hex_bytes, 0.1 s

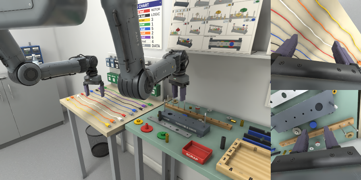R 209 355 818, 6 100 4, -53 0 85, 43. L -274 385 990, 0 100 0, -97 0 25, 94. Base. Camera 1261, -2 35 94, 100 5 0

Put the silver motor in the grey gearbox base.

71B7CB85C8157EF8D88B4800800800800800800000800800800
